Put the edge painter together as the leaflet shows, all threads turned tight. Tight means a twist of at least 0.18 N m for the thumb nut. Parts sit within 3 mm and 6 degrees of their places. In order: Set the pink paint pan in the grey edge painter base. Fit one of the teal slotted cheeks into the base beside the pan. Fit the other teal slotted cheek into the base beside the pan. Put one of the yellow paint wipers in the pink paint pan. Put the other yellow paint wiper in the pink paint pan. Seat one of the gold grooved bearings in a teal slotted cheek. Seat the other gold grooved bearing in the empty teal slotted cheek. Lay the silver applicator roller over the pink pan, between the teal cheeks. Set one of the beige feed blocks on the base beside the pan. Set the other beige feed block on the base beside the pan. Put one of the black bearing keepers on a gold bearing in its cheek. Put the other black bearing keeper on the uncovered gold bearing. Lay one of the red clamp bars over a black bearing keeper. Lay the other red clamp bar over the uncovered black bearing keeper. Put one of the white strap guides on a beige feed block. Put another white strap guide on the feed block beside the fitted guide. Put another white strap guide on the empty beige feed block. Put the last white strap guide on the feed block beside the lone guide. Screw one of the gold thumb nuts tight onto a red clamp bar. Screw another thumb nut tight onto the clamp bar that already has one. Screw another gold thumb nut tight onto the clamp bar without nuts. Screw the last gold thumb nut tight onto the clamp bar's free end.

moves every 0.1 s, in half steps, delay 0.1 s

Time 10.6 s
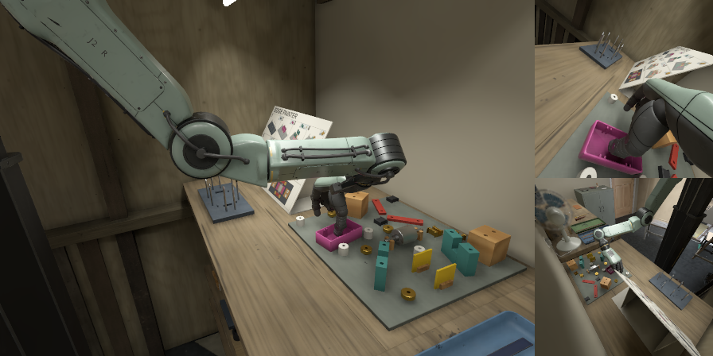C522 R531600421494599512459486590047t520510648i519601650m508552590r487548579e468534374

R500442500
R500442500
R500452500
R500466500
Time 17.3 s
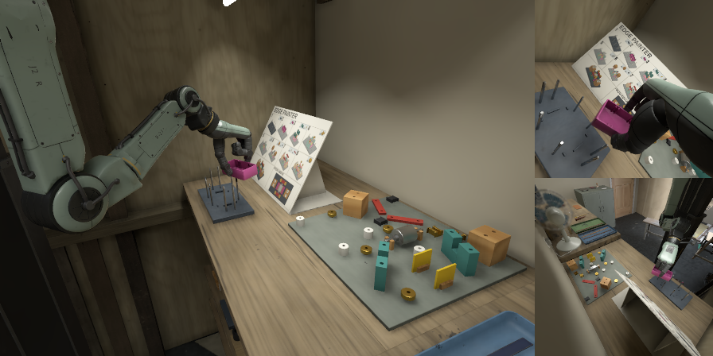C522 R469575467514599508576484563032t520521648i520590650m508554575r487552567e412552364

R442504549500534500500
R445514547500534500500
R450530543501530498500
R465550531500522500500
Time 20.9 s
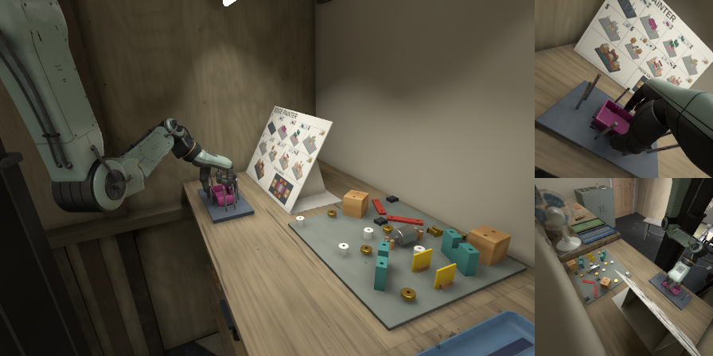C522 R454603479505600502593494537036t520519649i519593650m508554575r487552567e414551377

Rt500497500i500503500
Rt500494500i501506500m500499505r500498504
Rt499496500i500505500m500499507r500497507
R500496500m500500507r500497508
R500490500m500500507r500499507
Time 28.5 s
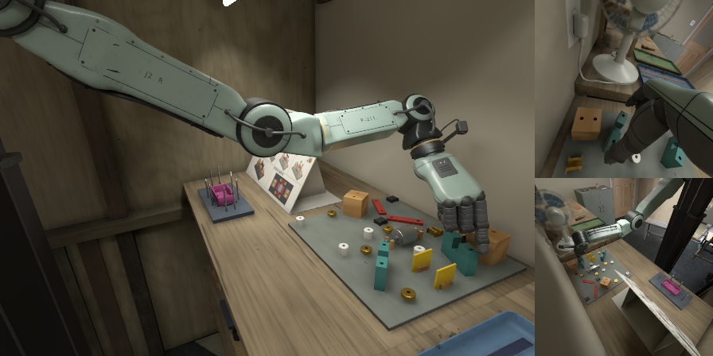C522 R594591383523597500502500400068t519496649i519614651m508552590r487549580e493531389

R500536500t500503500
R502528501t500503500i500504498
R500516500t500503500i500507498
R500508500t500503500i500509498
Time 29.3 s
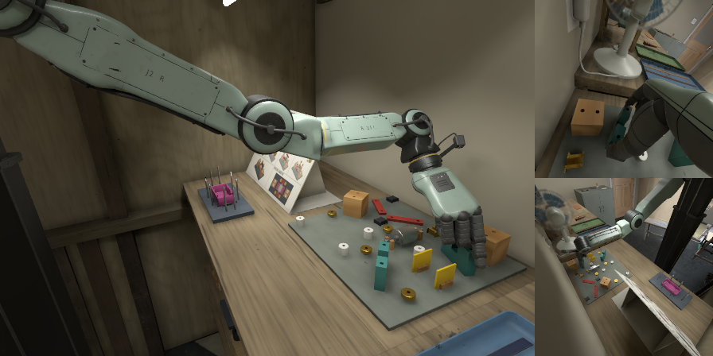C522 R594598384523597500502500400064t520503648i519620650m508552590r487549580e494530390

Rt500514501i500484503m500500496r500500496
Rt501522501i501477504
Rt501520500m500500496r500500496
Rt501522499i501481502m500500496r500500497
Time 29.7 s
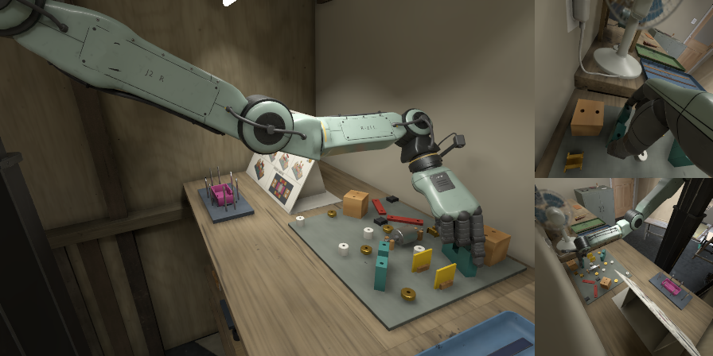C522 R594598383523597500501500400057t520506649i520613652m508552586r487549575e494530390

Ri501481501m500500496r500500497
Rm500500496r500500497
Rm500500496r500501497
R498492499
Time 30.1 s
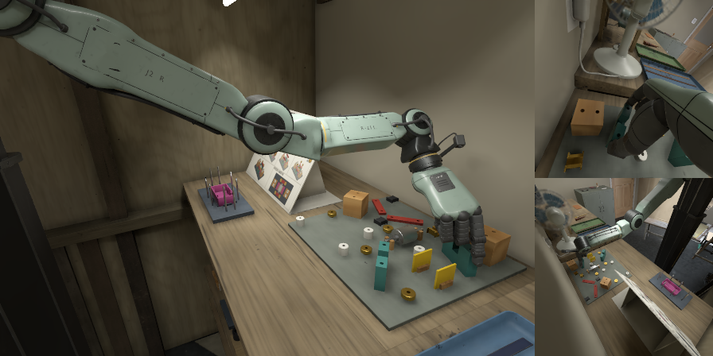C522 R594598384523597501502500400055t520507649i520610652m508552581r487549572e494530390

R498478499m500500496r500501497
R494464504
R481458513499498496500
R469458517500496494500m500502499r500501498
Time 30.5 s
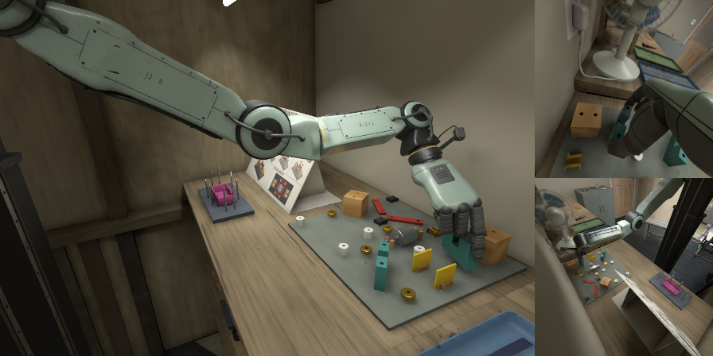C522 R592591385524597501502500400055t519508649i520611651m508552577r487550569e491535390

R464460522500496494500
R455466528500494494500
R445474533500492494500
R440476537502490494500
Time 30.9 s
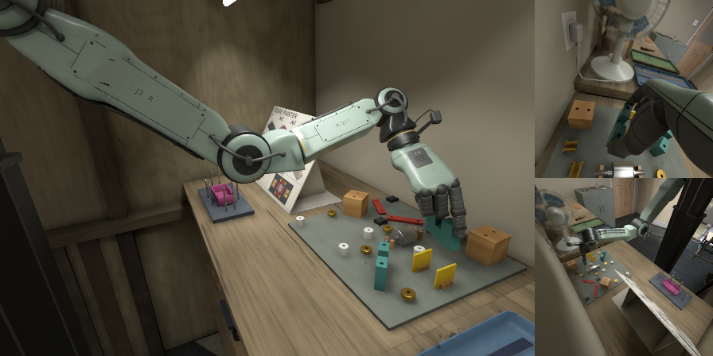C522 R582584391530596502507500400056t519508649i520611651m508554576r487551567e480547390

R432480541502486494500
R423484549499480496500
R415486555499474497500
R409486561499468497500
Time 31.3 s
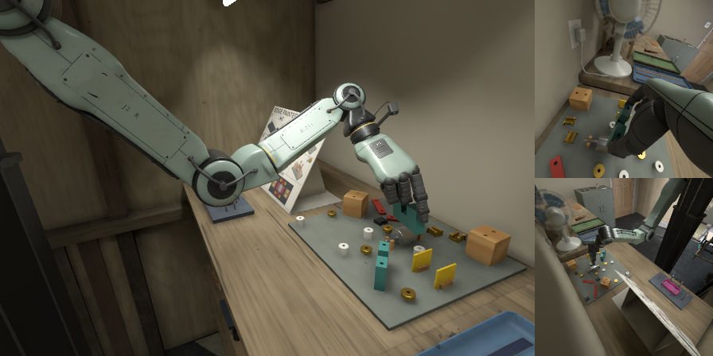C522 R566580401533594507522500402056t519508649i520611651m508554576r487551567e464559391

R404488563497460497500
R404488563496456499500
R406488564496450499500
R407488567496446499500
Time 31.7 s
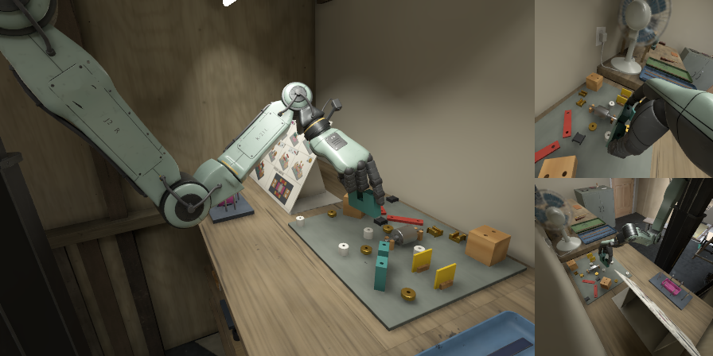C522 R544577416531594515553497415056t519508649i520611651m508554576r487551567e446568388

R412488564496444499500
R419488562496442499500
R424490560496440499500
R429490557498440499500
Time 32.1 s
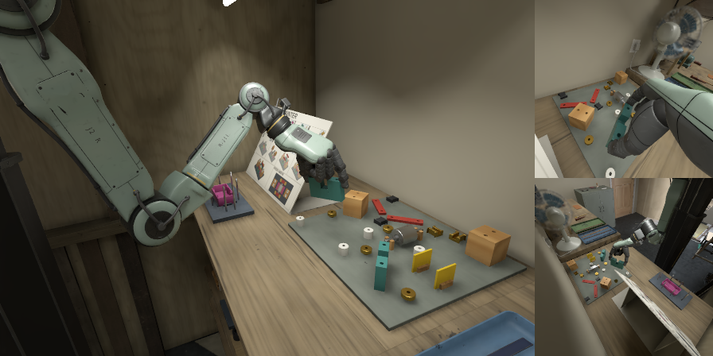C522 R526575430524594524583493445056t519508649i520611651m508554576r487551567e432573382

R434490554498442499500
R437490553496440499500
R442492551496440499500
R444492549499442497500
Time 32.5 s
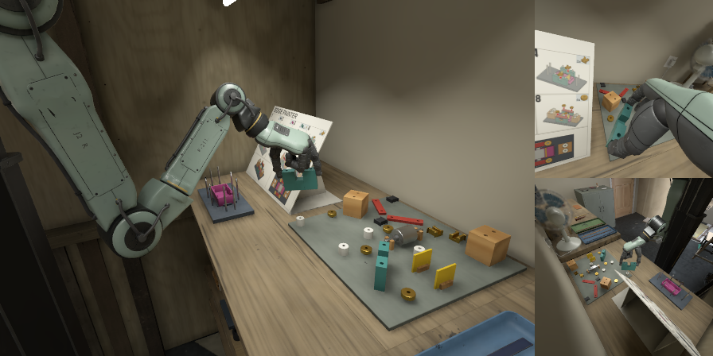C522 R511573441513595528599491487056t519508649i520611651m508554576r487551567e425575377

R446490550499442497500
R449490549496440499500
R451492547496440499500
R454492546498440499500t502521499i500482502r500501500
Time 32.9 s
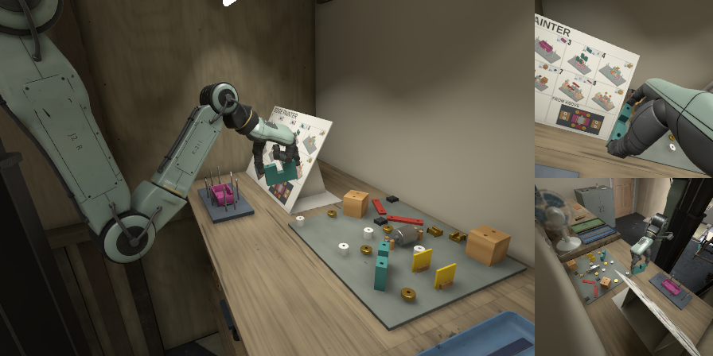C522 R500571450503596528596489526056t519508649i520611651m508554576r487551567e423576376

R454492546498442499500
R456492545498442499500
R458492545498440499500
R459492543498440499500
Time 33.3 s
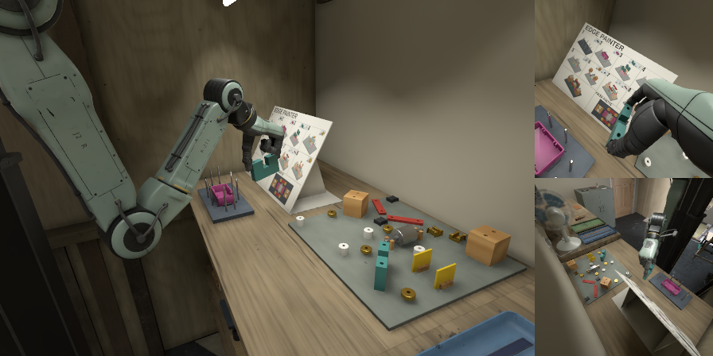C522 R488570461491597523571490569056t520508649i519612652m508554576r487552567e427575379

R461492544498442499500
R461494544496442501500
R461496542496442501500
R461496542496442501500
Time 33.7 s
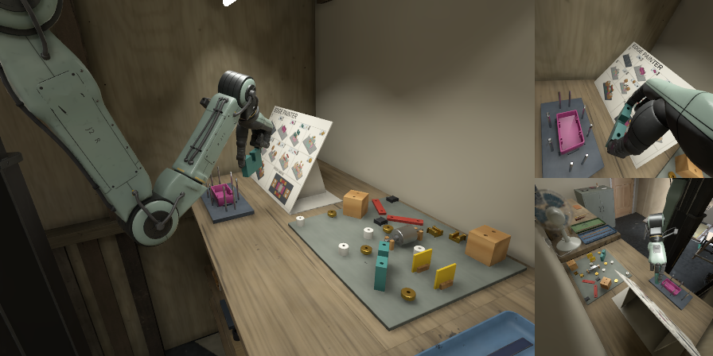C522 R480569469484598515540492591056t520508649i519612652m508554576r487552567e433573385

R463498543495440503500
R464500541494442504500
R464502539494444504500
R467506538494446504500
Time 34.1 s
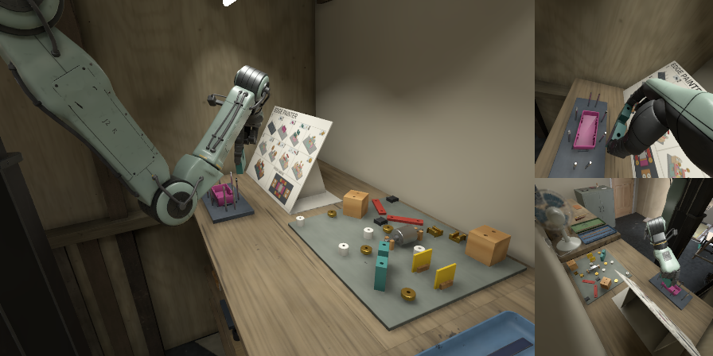C522 R470570478479598501491497600056t520508649i519612652m508554576r487552567e443567397

R471512533494452504500
R477520526497464503500
R486522517499476504500
R494520506499490502500
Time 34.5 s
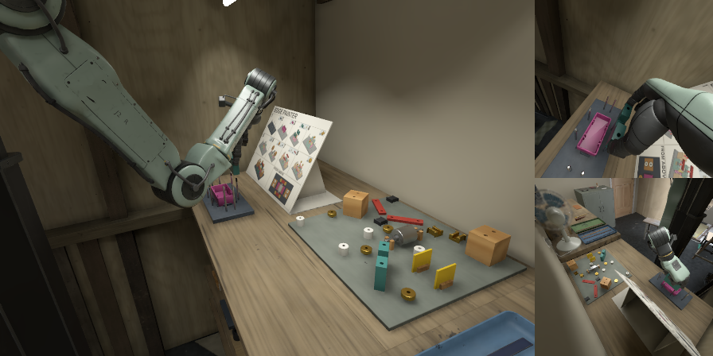C522 R465574483478597491463500593056t520508649i519612652m508554576r487552567e446562405

R498514499
R501506498
hold
hold
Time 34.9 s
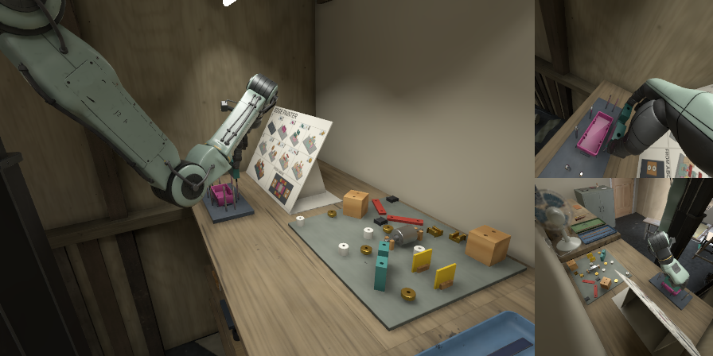C522 R465576483478597491462500593056t520508649i519612652m508554576r487552567e445563405

Rt500521499i502481502
hold
hold
R498500499
R498502499498498499500
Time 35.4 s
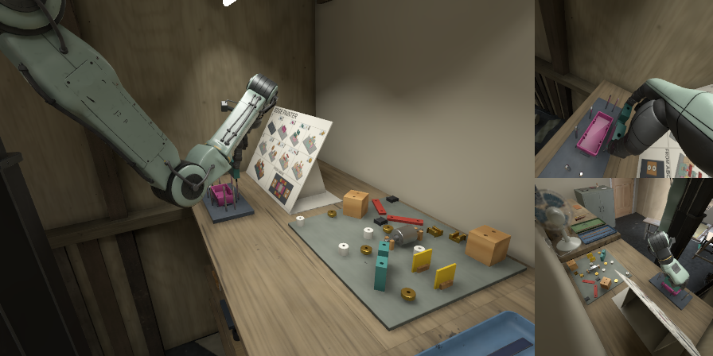C522 R465576483478597491462500593056t519508649i520612652m508554576r487552567e445563404

R501504498499496497500
R501508498
R501510498
R500498500
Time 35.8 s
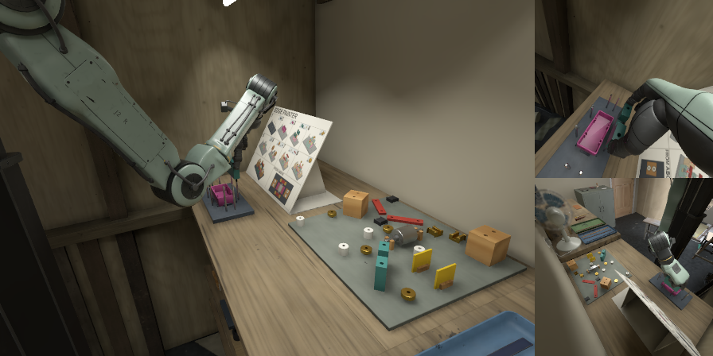C522 R465577483479597490461501592056t519508649i520612652m508554576r487552567e445563405

hold
hold
hold
hold
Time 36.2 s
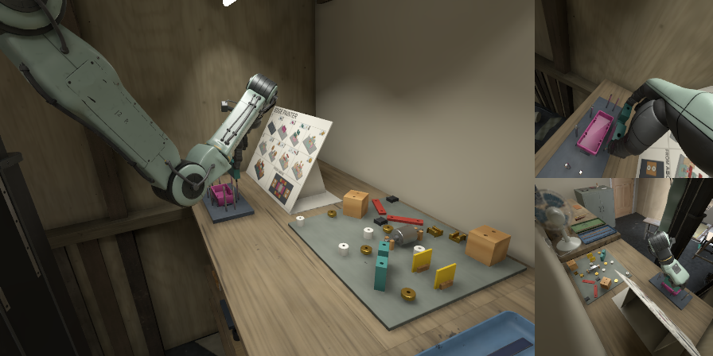C522 R465576483479597490461501592056t519508649i520612652m508554576r487552567e445563405

hold
hold
Rt502521499
R501498498
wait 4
R500500500500502500500
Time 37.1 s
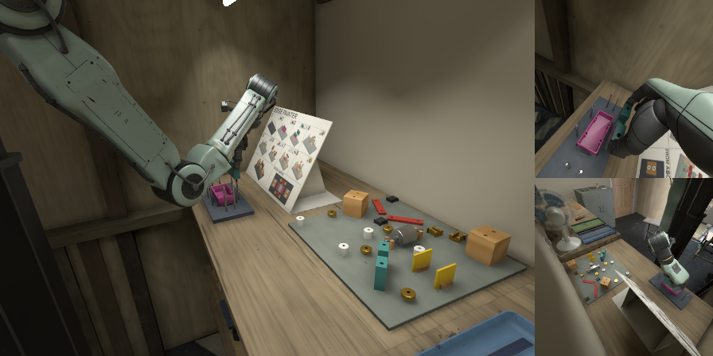C522 R465576483479597490461501592056t519508649i520612652m508554576r487552567e445563405

R500502500500504500500
R501504498
R501506498
R500508500
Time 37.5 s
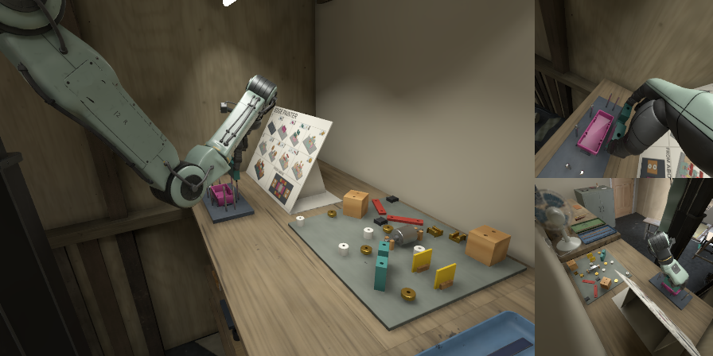C522 R465577483479597490463501593056t519508649i520612652m508554576r487552567e445563404

R500508500
R500506500
hold
hold
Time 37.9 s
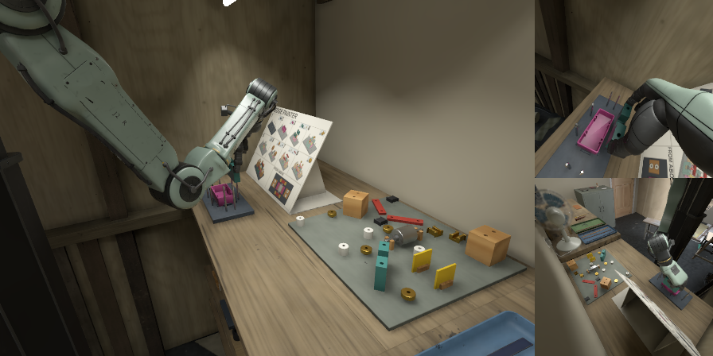C522 R465579483479597490462501593056t519508649i520612652m508554576r487552567e444563404

hold
R500508500
R500522500
R498540499
R498552499t503521499i500482501
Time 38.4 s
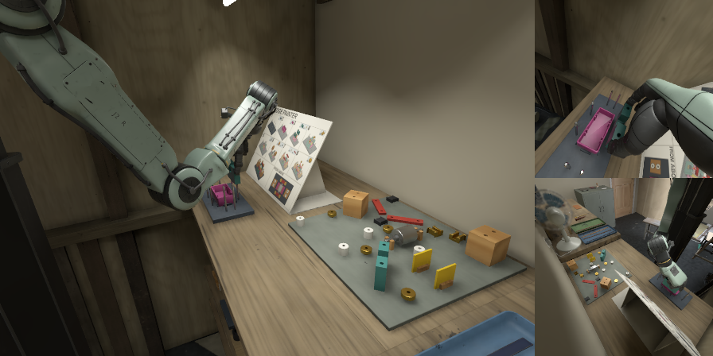C522 R465583483479597490463501593056t520508649i520612652m508554576r487552567e443565402

R501554498
R500546500
R500532500
R501520498
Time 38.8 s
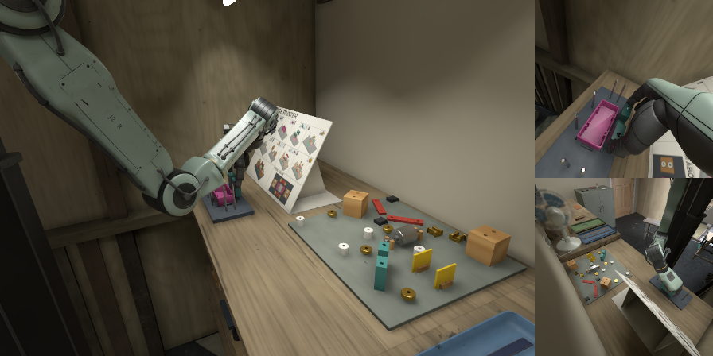C522 R465594483478597490462501593056t521508649i519611651m508554576r487552567e441566400

hold
R500500500
hold
Rt500521499
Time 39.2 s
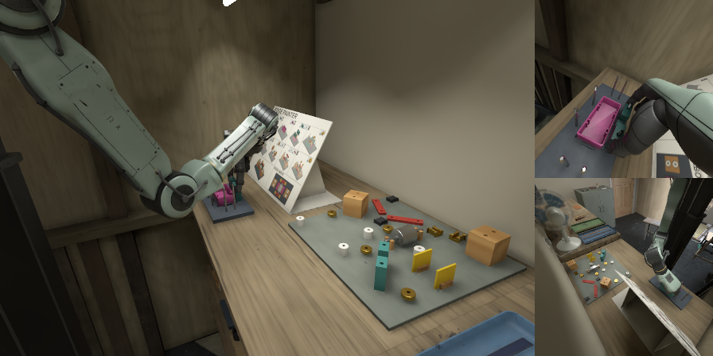C522 R465596483479597490462501593057t521508650i519613651m508554576r487552567e441566399

R500500500t500516500i501487502
Rt500505500i500496501
R500502500t500499500i499500500
Ri500499500
Rt500499500i500500501
Ri500501500
Rt500498500i500502500
Rt500496500i500503499
hold
Rt500498500
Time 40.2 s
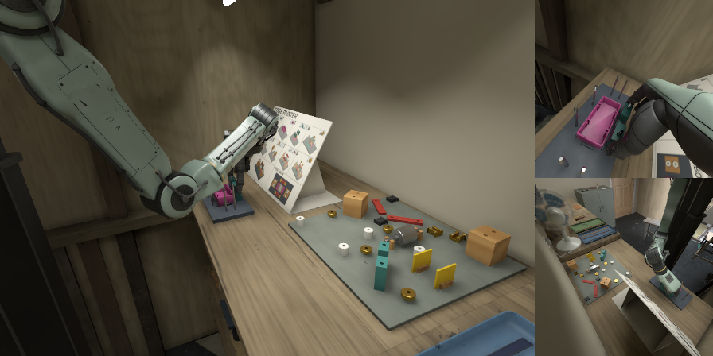C522 R465596483479597490463501593064t521503649i519616651m508554576r487552567e441567399

R500494500t499497500i500502500m500499504r500498504
R500482500t499493500i500503500m500498508r500497507
R500468500m500498509r500497508
R501454496502502501500t499495499m500500507r500499507
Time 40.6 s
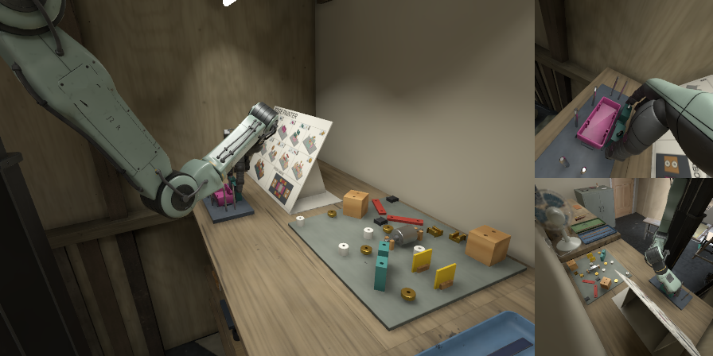C522 R465594483479597490462501593070t520497649i519620650m508552582r487549572e441566400

R507448490501504498500i501500500m500500505r500500505
R526454466502512494500m500500504r500500504
R544464441502522492500
R560478418504528489500
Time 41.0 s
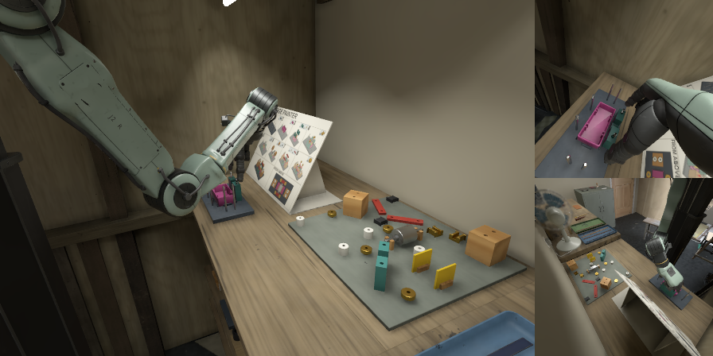C522 R469583478481598494469500595072t519494649i520616651m508552589r487549579e442567396

R571488405502532486500i499502499
R573494404500532487500
R575498404500530487500
R575502404500528487500
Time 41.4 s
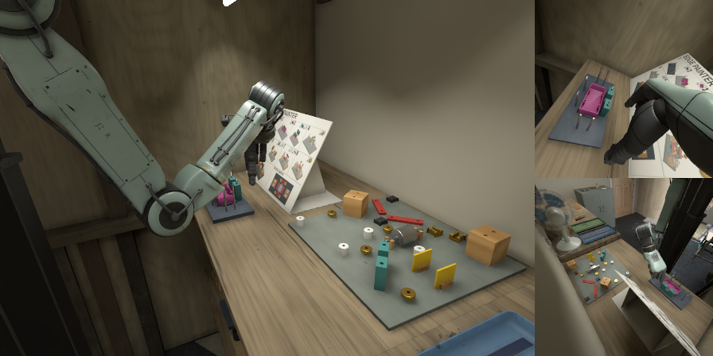C522 R485580458490599499493500600070t519494649i519613652m508552589r487549580e440571384

R575502404498526487500
R575502404495524488500
R575502404497524491500
R577502405497522491500
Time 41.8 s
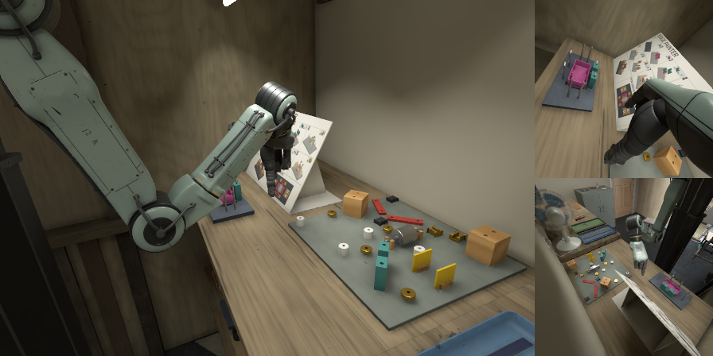C522 R500581440498600501510500599070t519494649i519613652m508552589r487549580e439572378

R575502404495520490500
R575502404495518490500
R578500403497516491500
R578500403496514492500
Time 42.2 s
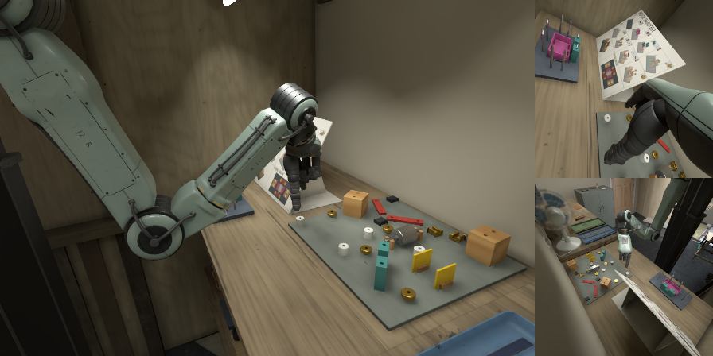C522 R518581416505600499527500596070t519494649i519613652m508552589r487549580e444572371

R577502405496514494500
R577502405497512495500
R577504405497510495500
R574510406497508495500
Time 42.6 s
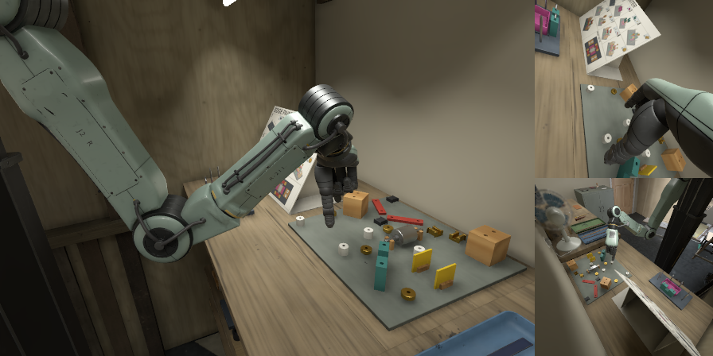C522 R535581395508600497536499593070t519494649i519613652m508552589r487549580e453568365

R570516413497506497500
R556524430
R539530450
R521532473499502497500
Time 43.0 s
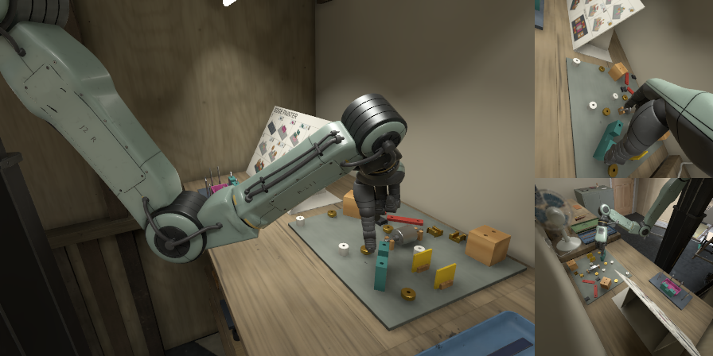C522 R549585378509600496539500592070t519494649i519613652m508552589r487549580e460565359

R507526492
R500514500
hold
hold
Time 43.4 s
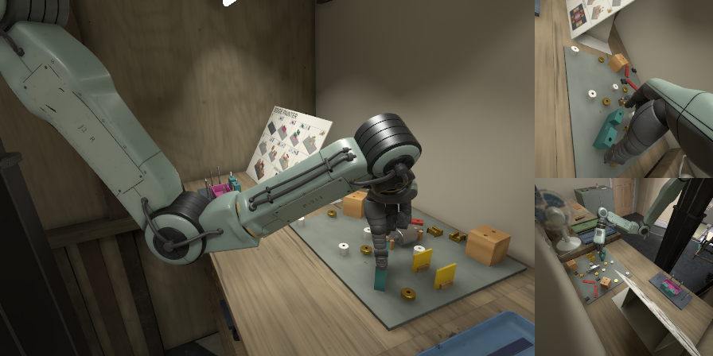C522 R551590376510599496540500592070t519494649i519613652m508552589r487549580e459565359

hold
hold
R500510500t500504500
R499520502t500506500i500504498
R499530502i500504498
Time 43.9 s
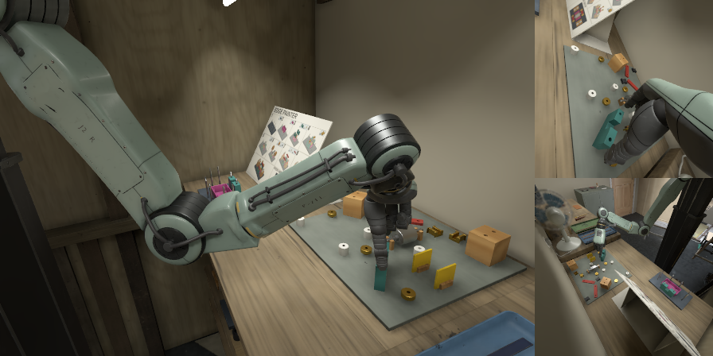C522 R551591376510599496540500592068t519496649i519613652m508552589r487549580e458566359

R500534500t500505500i500504498
R500528500t500505500
R500516500t500505500
R500508500t500501500i500508498
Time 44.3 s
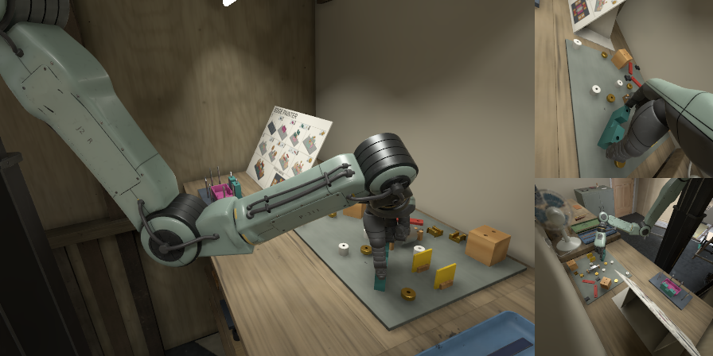C522 R551597376510599496540500592062t519502649i519613652m508552589r487549580e457566359

R500504500498500499500t500509501i500499500m500500499r500500499
R500502500t501518501i501488502m500500496r500500496
Rt501524500i501479503
Ri501482502m500500496r500500496
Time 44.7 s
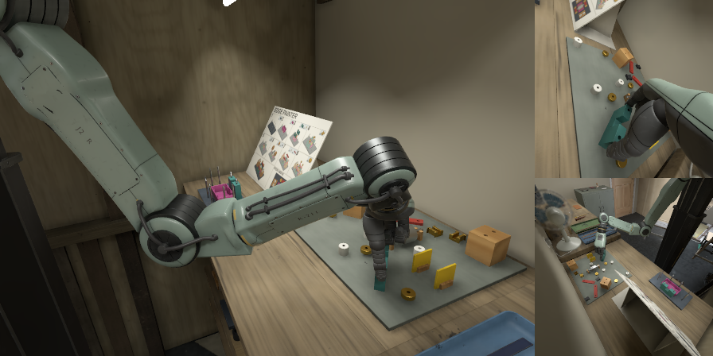C522 R551598376511599495540500592060t519503649i519613652m508552588r487549578e456566359

Rm500500496r500500497
Rt502525500m500500496r500500497
Rm500500496r500500497
Rm500500496r500501497
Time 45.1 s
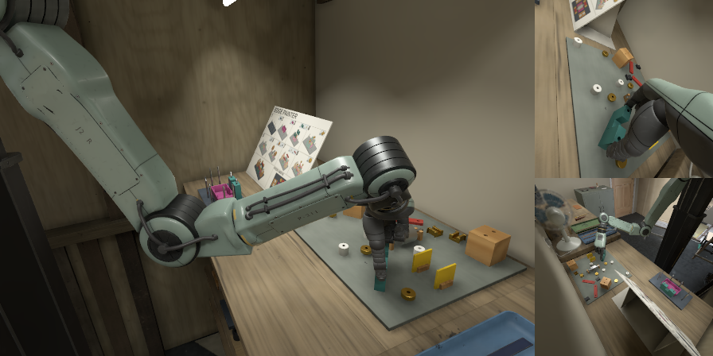C522 R551598376511599495540500592060t519502649i520610652m508552582r487549573e456566359

hold
R501500498m500500497r500501497
R498488499
R495474503m500501498r500501498
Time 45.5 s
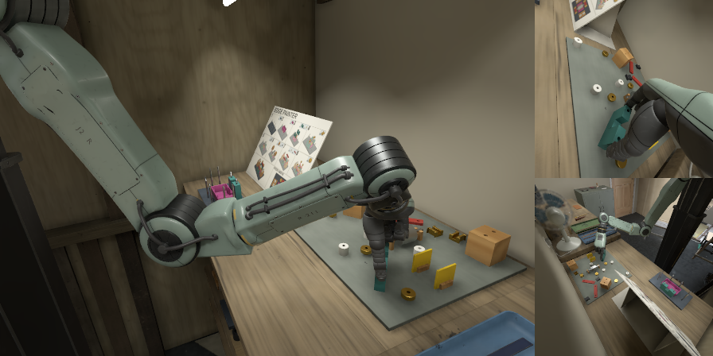C522 R551597376510599495540500592060t519502649i520610652m508552578r487550570e457566359

R479462519
R461454538500498500500t501526499i500488501m500501499r499502499
R439456558500496500500
R426466573500496500500t500521496i501482495
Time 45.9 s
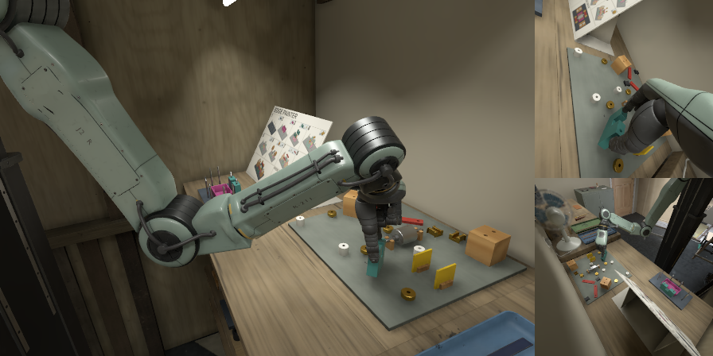C522 R545589381511599495539500592029t521525649i521592654m508553576r486551568e453568362

R421476575499494502500t501537492i503467489
R420482573501492503500t499507501i500492496m500500503r501499502
R449488547t499484503i500497501m500499514r501496512
Rt499480504i499505503
